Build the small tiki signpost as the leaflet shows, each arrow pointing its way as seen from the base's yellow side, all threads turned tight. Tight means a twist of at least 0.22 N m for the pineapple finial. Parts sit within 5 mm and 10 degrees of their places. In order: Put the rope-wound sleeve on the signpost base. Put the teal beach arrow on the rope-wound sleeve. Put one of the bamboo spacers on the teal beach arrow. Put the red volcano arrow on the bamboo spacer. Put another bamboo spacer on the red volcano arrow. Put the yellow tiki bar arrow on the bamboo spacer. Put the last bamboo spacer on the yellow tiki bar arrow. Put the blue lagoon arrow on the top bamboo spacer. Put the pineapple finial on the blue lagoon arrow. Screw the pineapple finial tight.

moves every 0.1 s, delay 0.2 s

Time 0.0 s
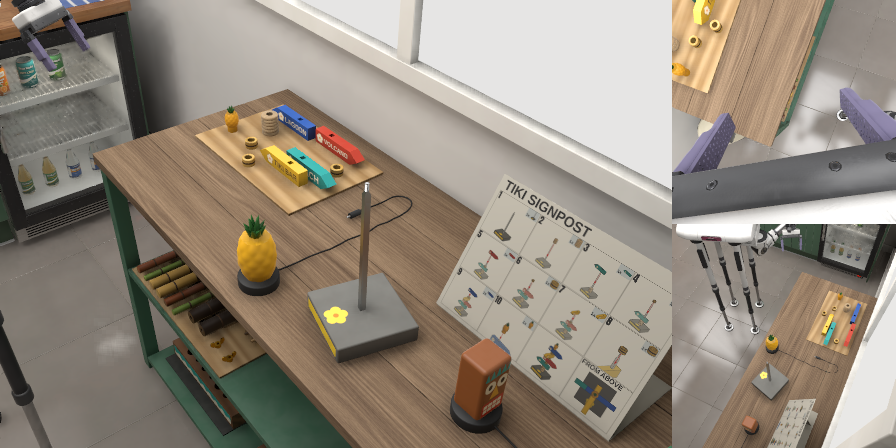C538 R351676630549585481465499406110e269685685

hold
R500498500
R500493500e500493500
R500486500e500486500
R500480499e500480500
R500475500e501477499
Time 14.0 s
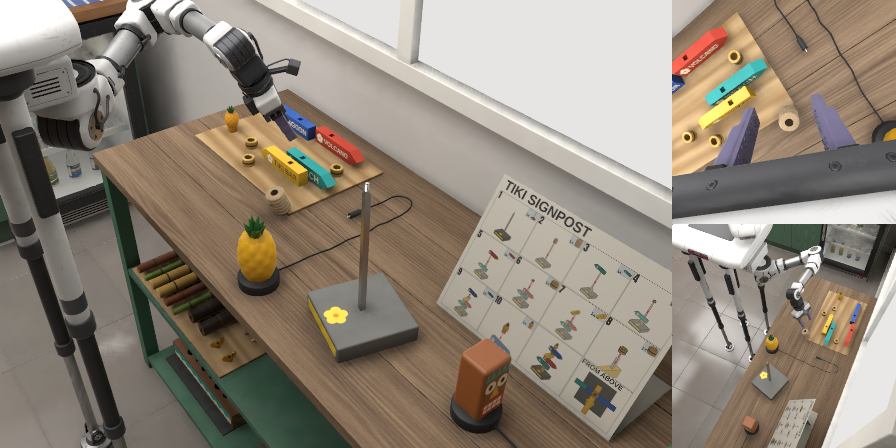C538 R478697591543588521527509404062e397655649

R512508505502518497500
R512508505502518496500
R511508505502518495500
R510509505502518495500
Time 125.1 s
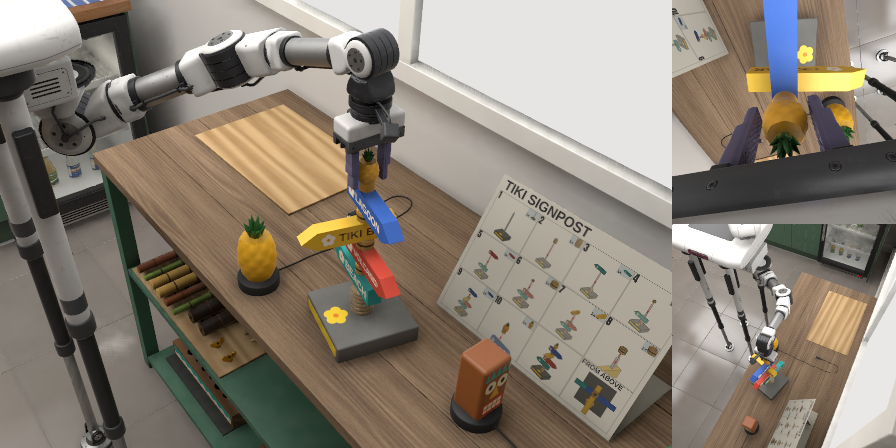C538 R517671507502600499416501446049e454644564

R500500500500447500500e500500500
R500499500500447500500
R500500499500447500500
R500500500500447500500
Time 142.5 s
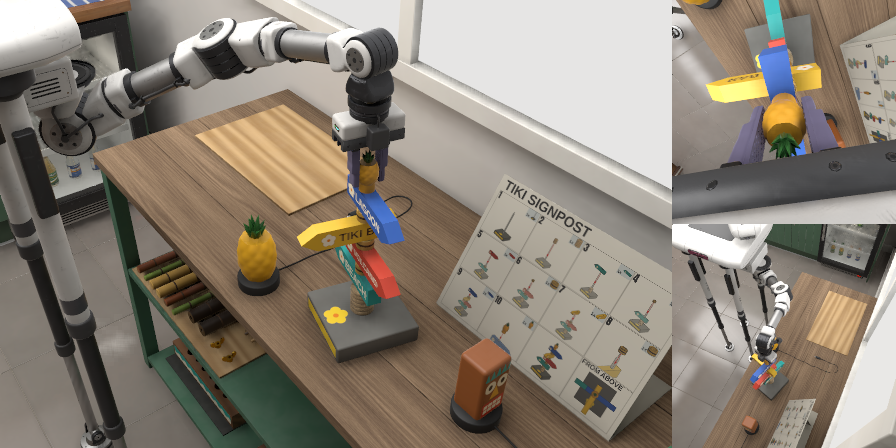C538 R517671507502600499592498539037e451639564

R500500500500553500500
R500500500501553500500
R500500500501554500500
R499500500500554500500
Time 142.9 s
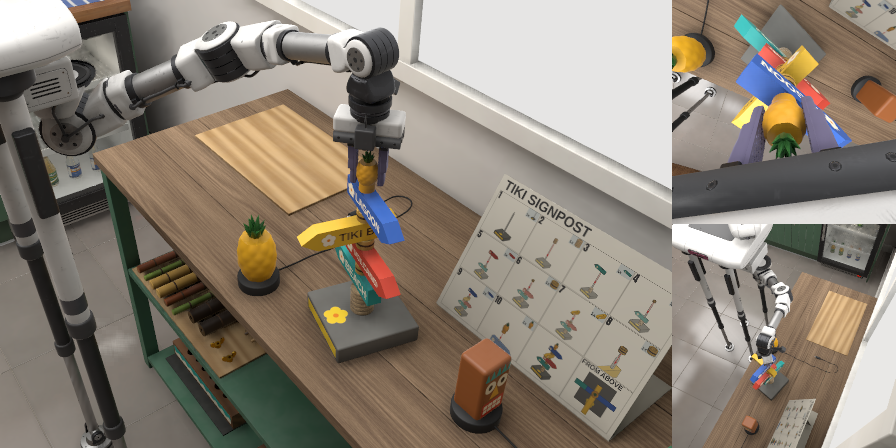C538 R517671507502600498595497469037e452641564

R499500501500554500500
R499500501501554500500
R499500501501553500500
R498500501501553500500
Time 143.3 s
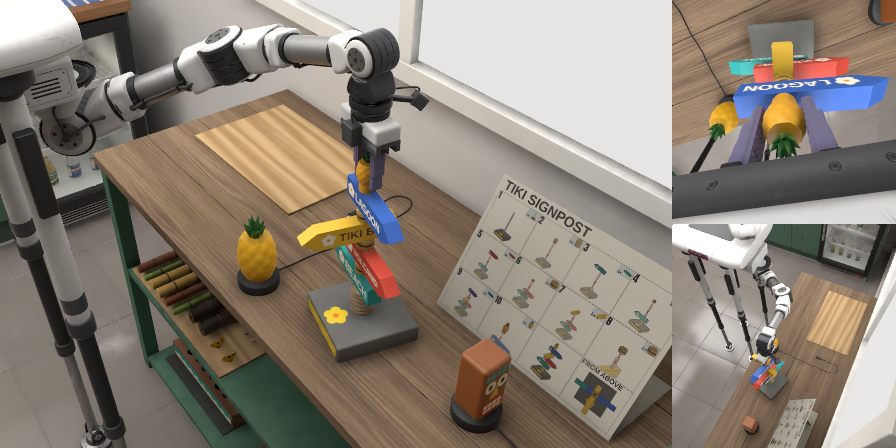C538 R517671506502600498543497410037e453643564

R498500502501554500500
R498500502501554500500
R499500502501554500500
R499500503501554499500
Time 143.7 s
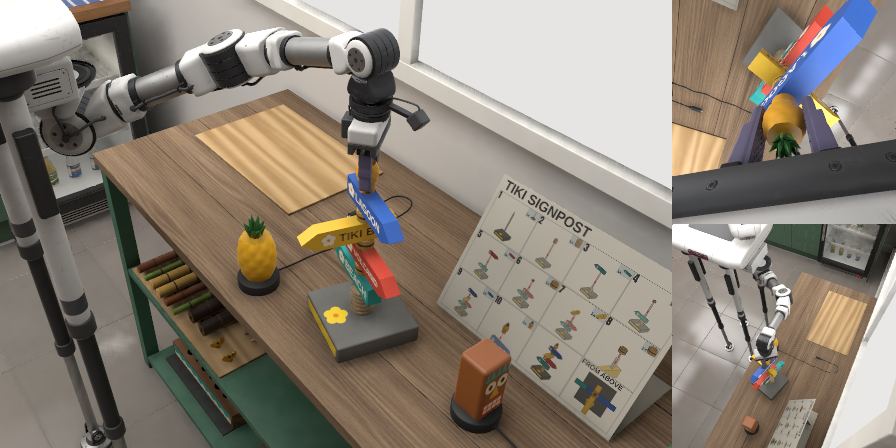C538 R517671506502600498464499407037e454644564

R499500503501553499500
R499500503502553499500
R500500503502553499500
R500500503501554499500
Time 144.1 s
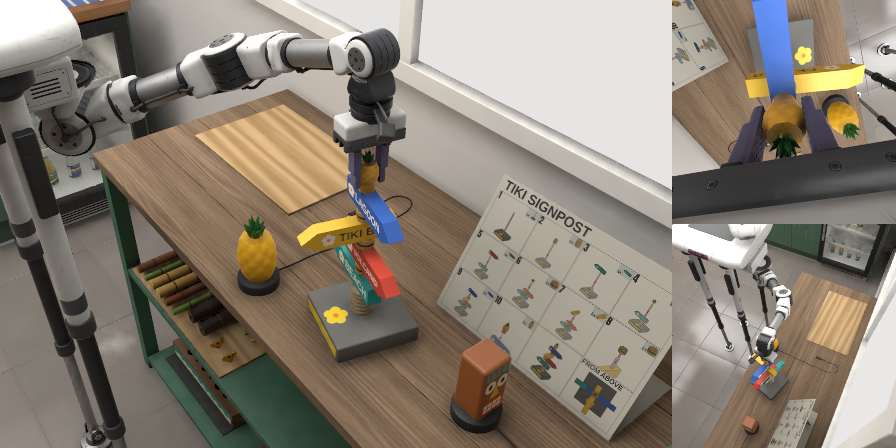C538 R517671506501600497407500462037e454646564

R500500503501554499500
R501500503500553499500
R501500503500553499500
R501500503500553499500
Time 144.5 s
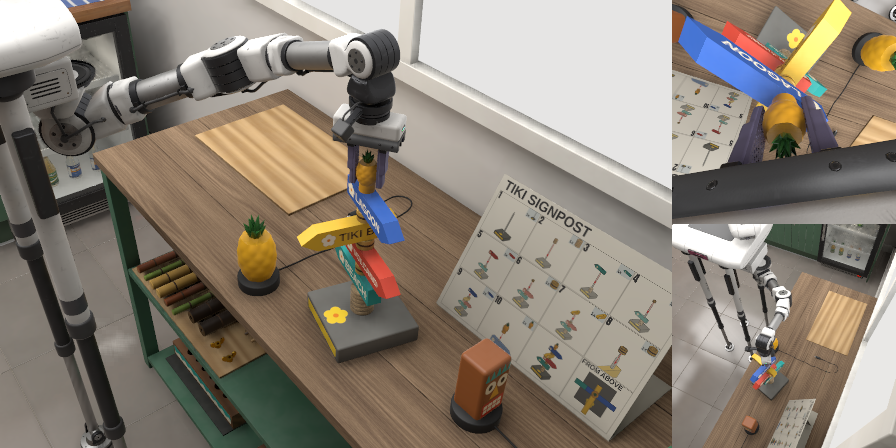C538 R517671506501600499409502542037e455647563

R501499503500554499500
R502499503500554499500
R502499502500553499500
R502499502500553499500
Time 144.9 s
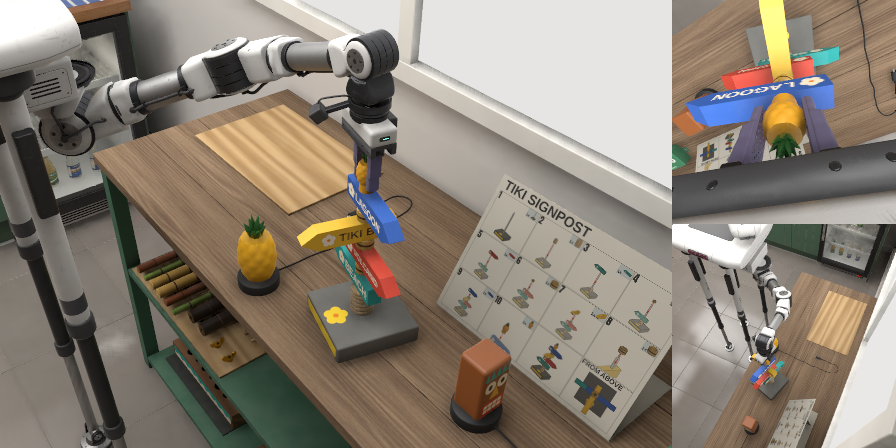C538 R517672506501600499468501595037e455648564

R502499502500550500500
R502499501500531500500
hold
hold
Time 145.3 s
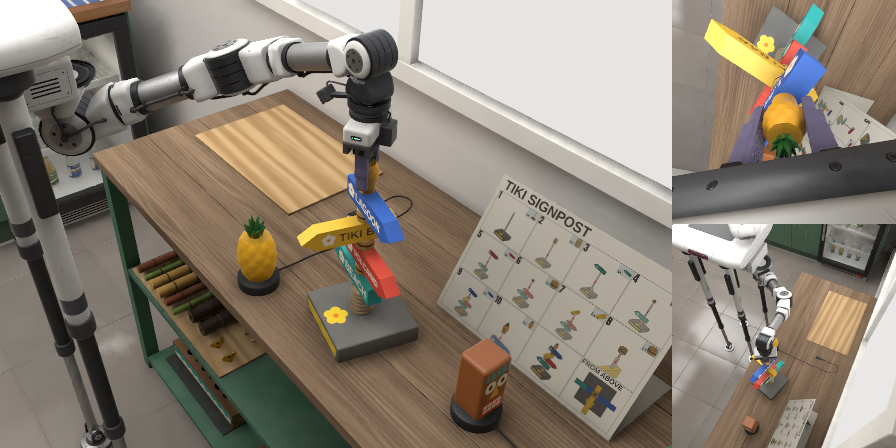C538 R517672506502600499544500590037e455648564

hold
R501499501500500500513
hold
hold
hold
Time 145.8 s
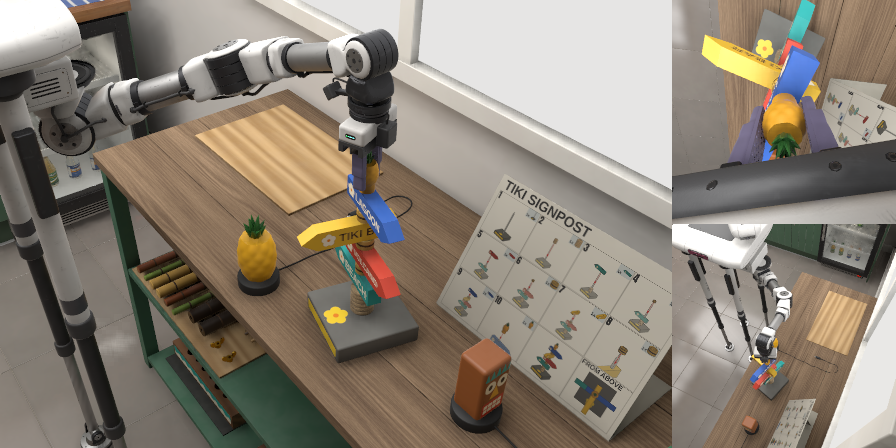C538 R517672507502600499553500585037e455648564

hold
hold
R500500500499488500500
R500500500499467500500
R500500500500453500500
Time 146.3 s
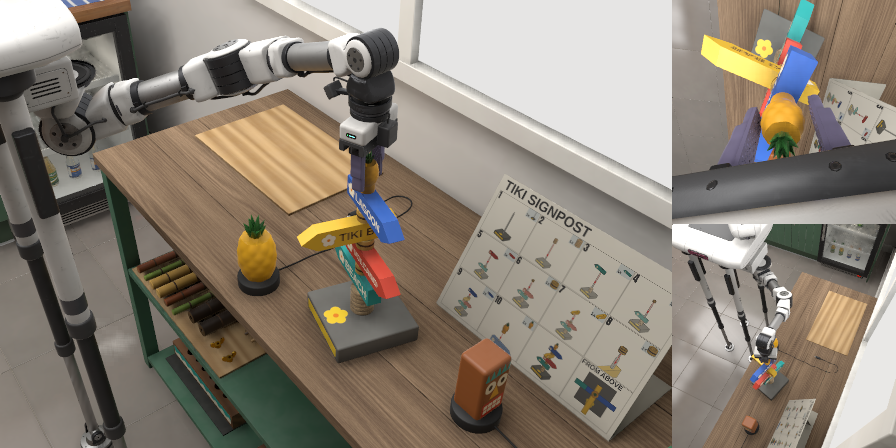C538 R517671507502600499553500585050e455648564

R501500500500449500500
R501500500500448500500
R500500500500448500500
R499500500500448500500
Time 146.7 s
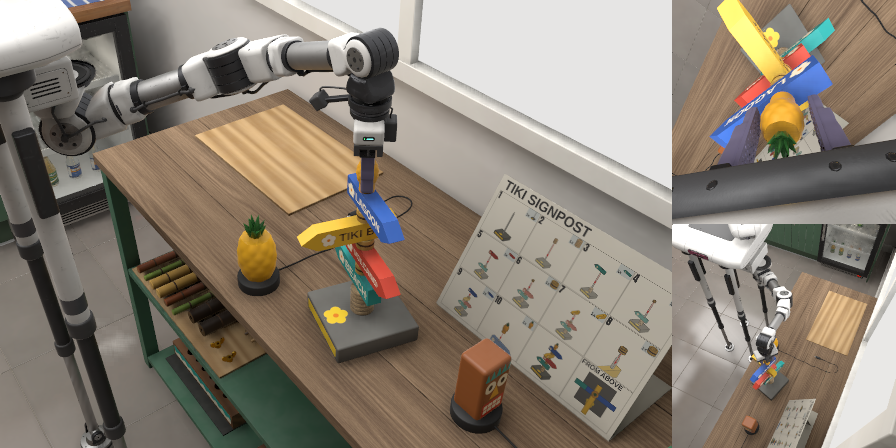C538 R517671507502600499494502600050e455648564

R500500500500448500500
R500500500499449500500
R500500500499449500500
R500500501500448500500e500501500
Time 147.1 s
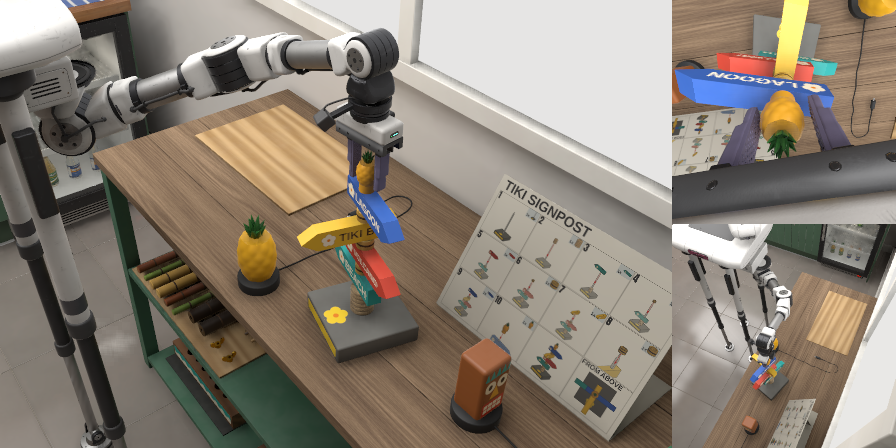C538 R517671507502600499425502566050e454647564

R500500500500448500500
R500500500500448500500
R500500500500448500500
R500500500499448500500
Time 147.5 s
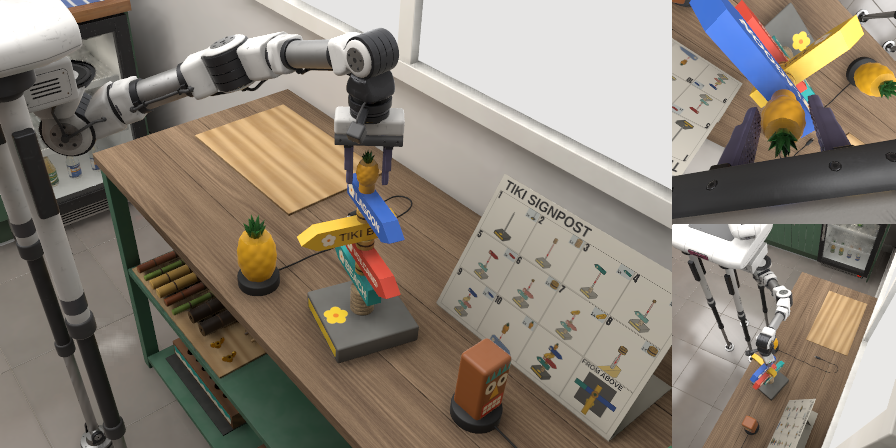C538 R517671507502600499400502494050e454646564

R500500500499448500500
R500500500500449500500
R500499500500449500500
R500499500500448500500
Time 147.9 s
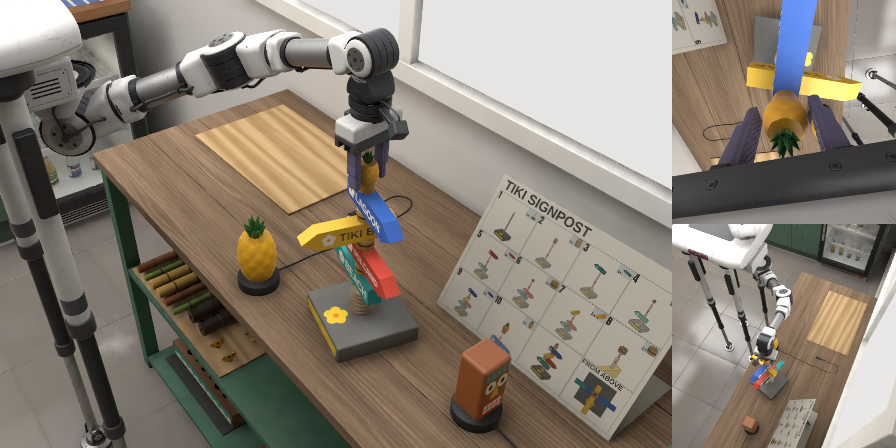C538 R517671507502600498434500425050e454645564

R500500500500448500500
R500501500500448500500
R500500500500448500500
R500499500500448500500
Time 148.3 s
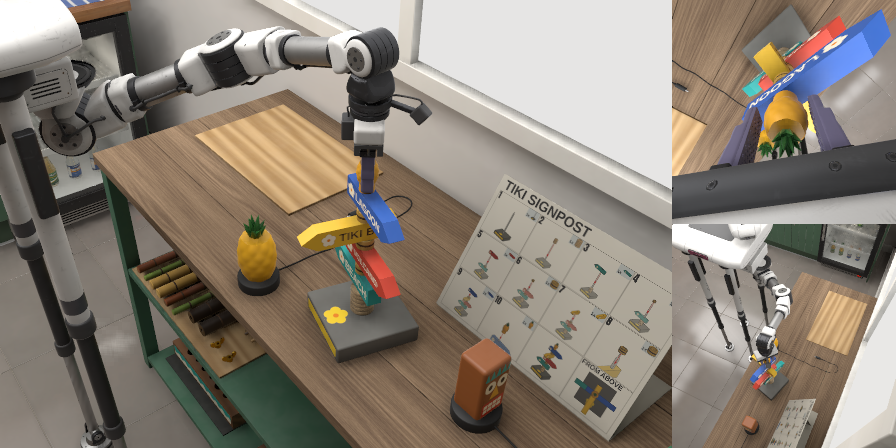C538 R517671507502600499506499400050e453644564

R500500500500448500500
R500500500499449500500
R500500500499449500500
R500500500500448500500
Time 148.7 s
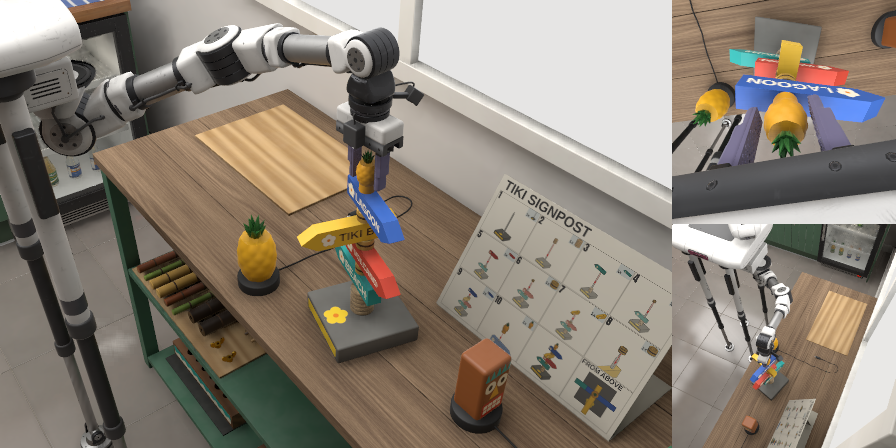C538 R517671507502600499575498434050e453642564

R500500500500448500500
R500500500500460500500
R500500500500481500500
hold
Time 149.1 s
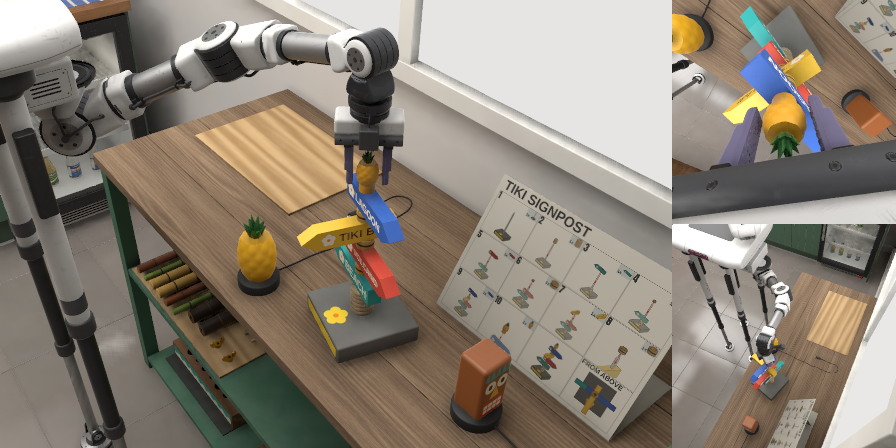C538 R517671507502600499600498506050e452641564

hold
R500500501500500500460
R500500501500500500460
R500500500500500500460
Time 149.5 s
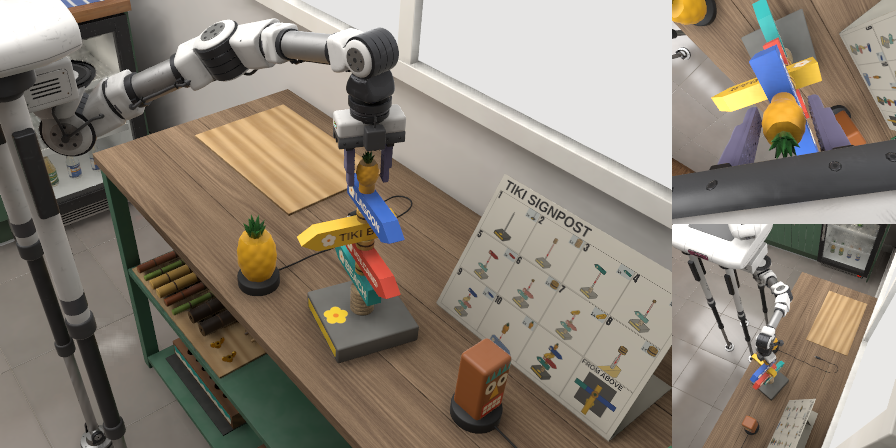C538 R517671507502600499597498523050e452640564

hold
R500500500500500500460
R501500500500500500490
R501500500500512500490
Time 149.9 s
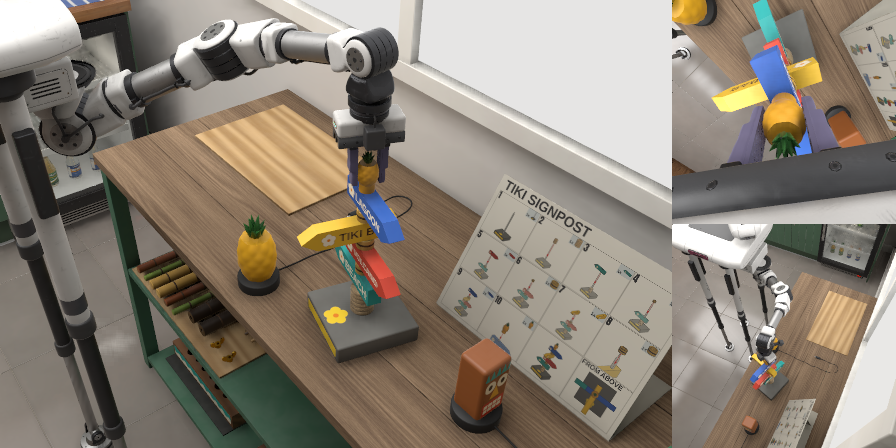C538 R517671507502600499597498523036e452640564

R501500500500533500490
R500500500500546500500
R500500500500551500500
R500500500501552500500
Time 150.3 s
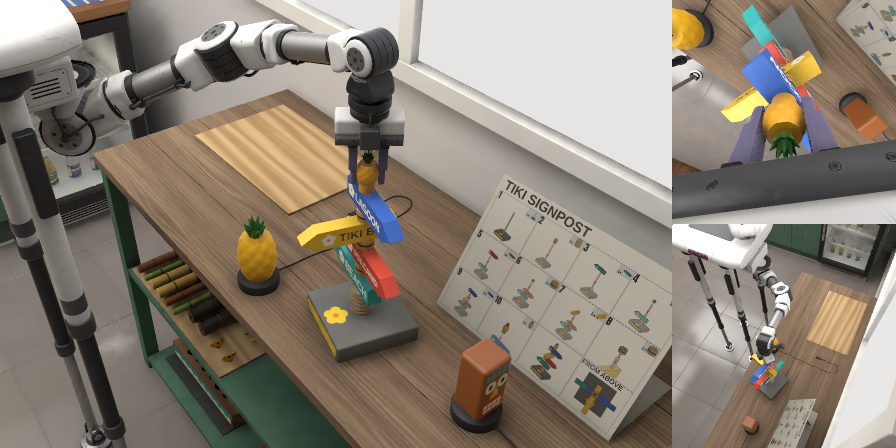C538 R517671507502600499600498501036e452641564

R500500500501551500500
R499500500500551500500
R499500501500552500500
R499500501500552500500
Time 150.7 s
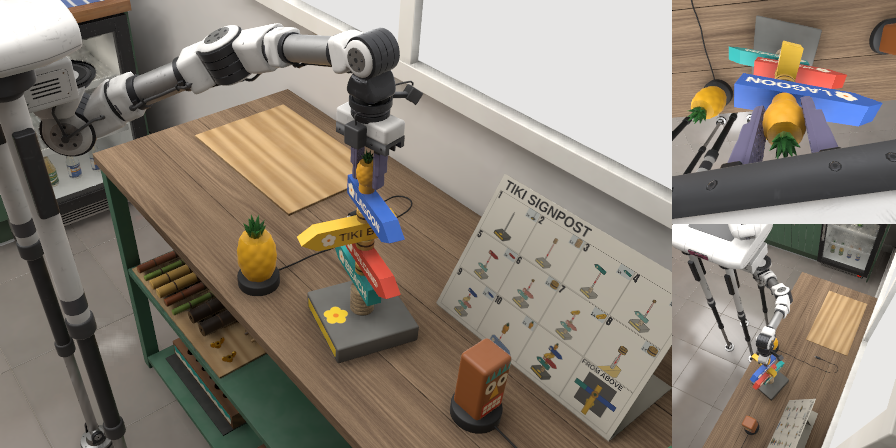C538 R517671507502600499565498424036e453642564

R499500501501551500500
R498500501501551500500
R498500502501552500500
R498500502501552500500
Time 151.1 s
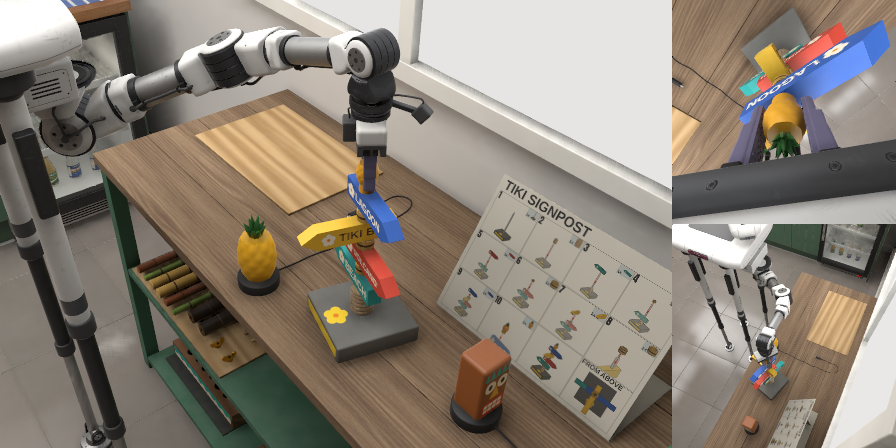C538 R517671506502600498503498400036e453644564

R498500502501551500500
R499500503501551500500
R499500503501552500500
R499500503501552499500
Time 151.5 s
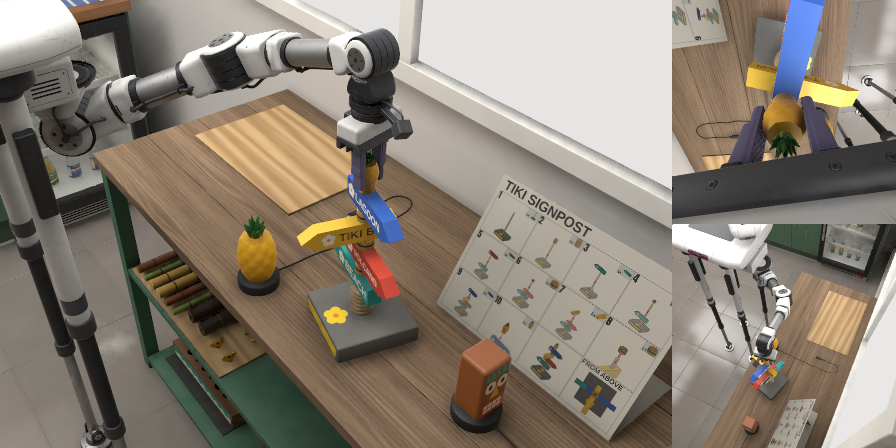C538 R517671506502600498425500434036e454645564

R499500503501552499500
R500500504501552499500
R500500503501552499500
R500500503501552500500
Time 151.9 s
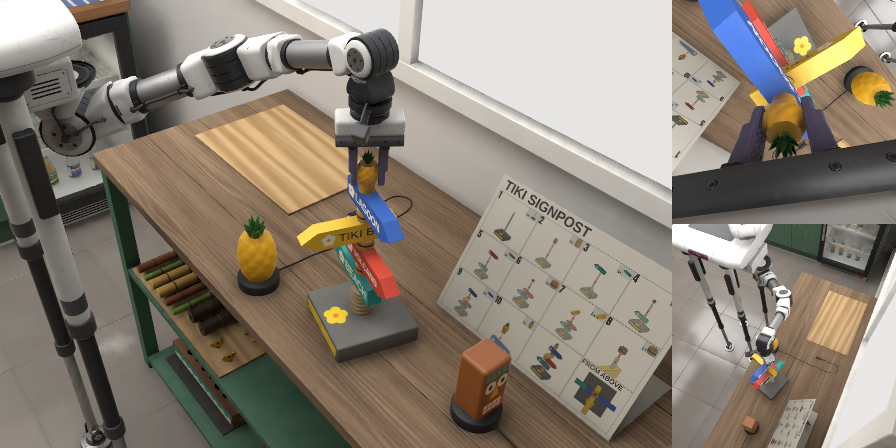C538 R517671506502600498400502506036e454646564

R500500503501552500500
R500500502501541500500
R500500502501520500500
hold
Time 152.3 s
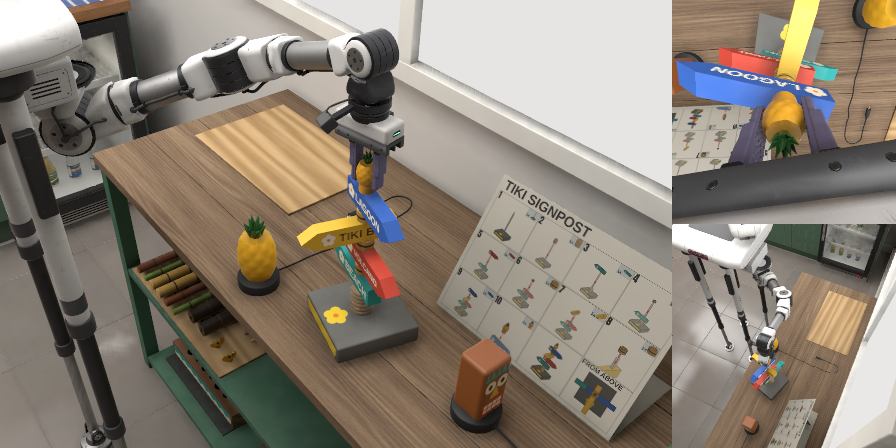C538 R517671506502600498431503572036e455647564

hold
R500500502500502500530
hold
hold
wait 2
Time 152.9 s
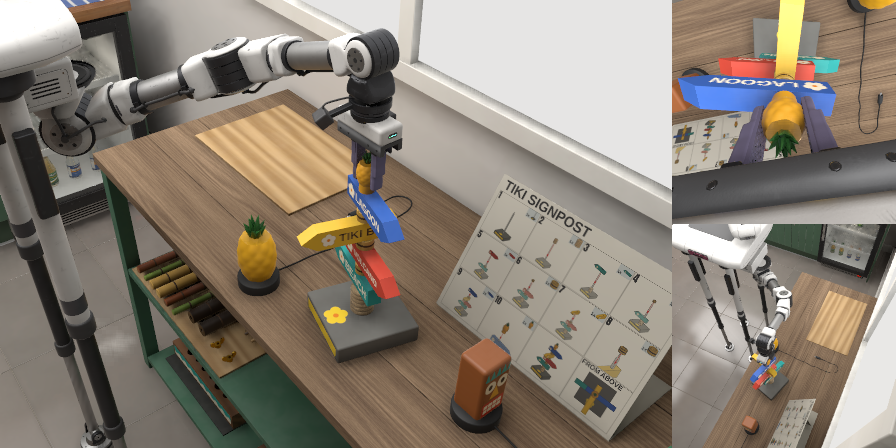C538 R517671506502600498438503578036e455647564

hold
hold
hold
R500497500
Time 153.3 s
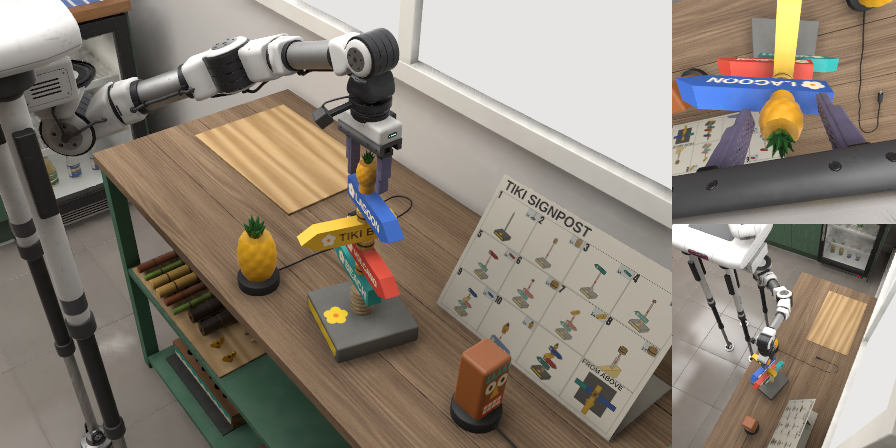C538 R517672507502600498438503579066e455648564

R500484499499500498500
R501470499497500496500
R500463500496500495500
R498465503495500495500
R490474510493500493500
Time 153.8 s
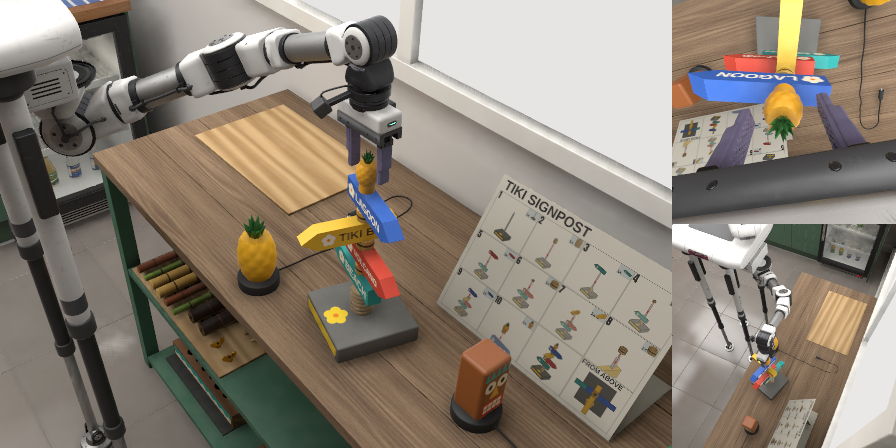C538 R517667507504600497439505579066e453644563

R483484518491500490500
R478491523489500489500e492505571
R475494524489500489500e489510567
R475494523489500489500e485512562
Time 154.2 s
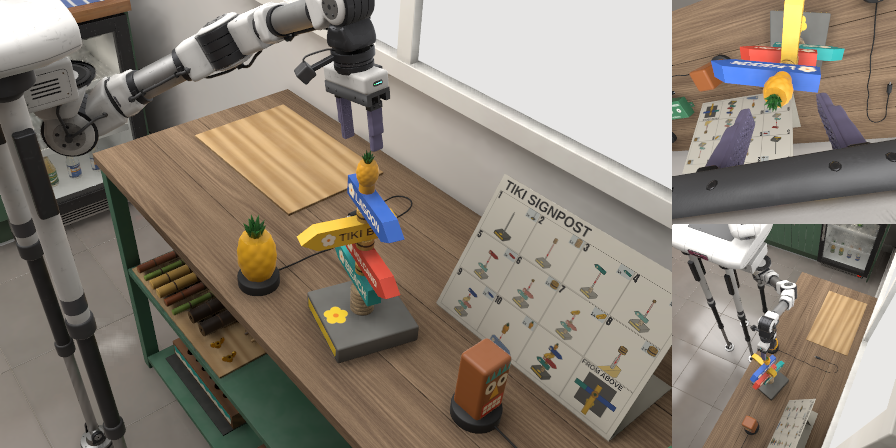C538 R513653510516598486440521578066e450639577

R477494521490500490500e484513552
R485497514494500494500
R495500505
hold
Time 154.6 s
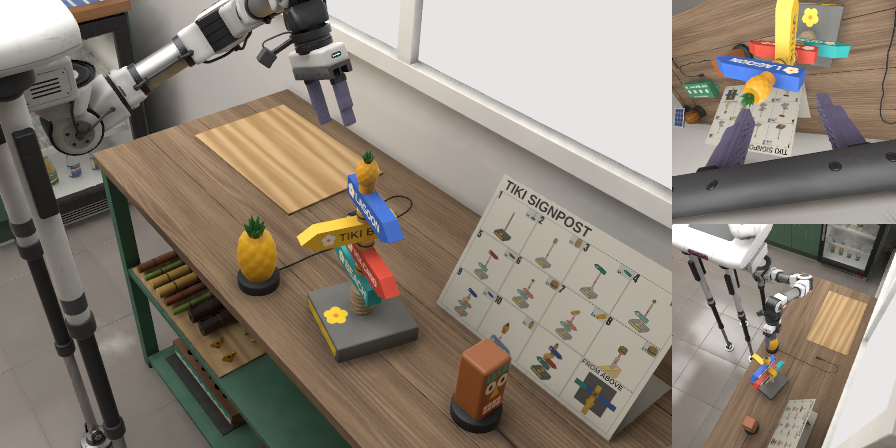C538 R502650520532590472446542573066e444644604

hold
hold
hold
hold
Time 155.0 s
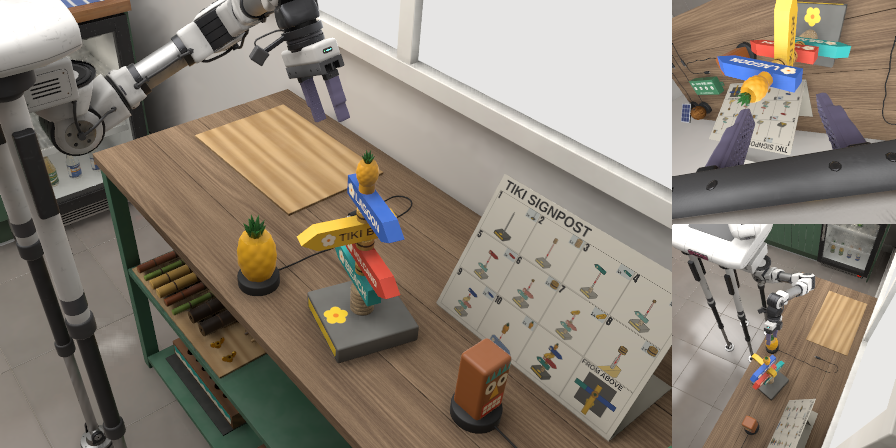C538 R501651521533589471446544572066e444645606

hold
hold
hold
hold
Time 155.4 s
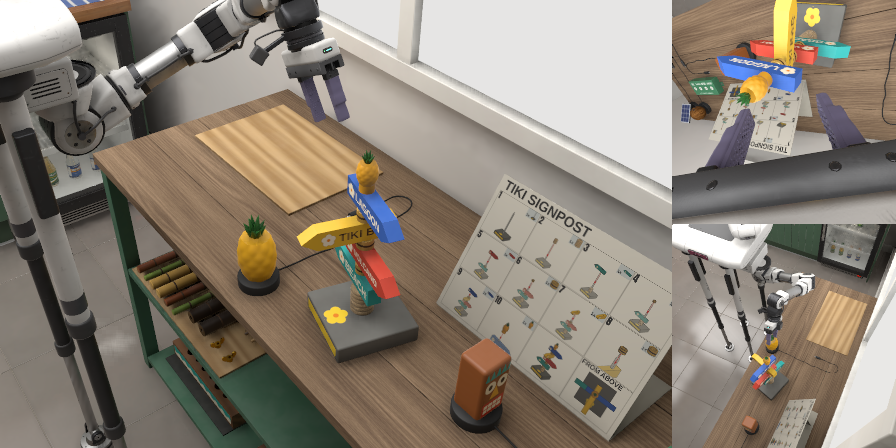C538 R501651521533590471446544572066e444645606

hold
hold
hold
hold
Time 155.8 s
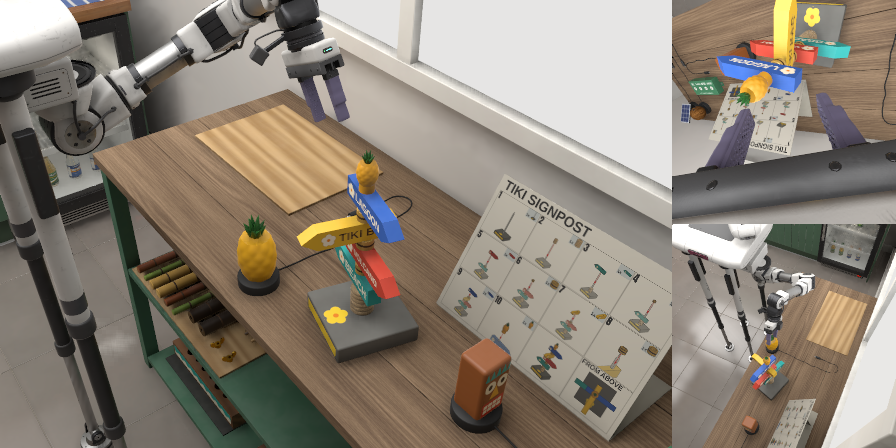C538 R501651521533590471446544572066e444645606

done
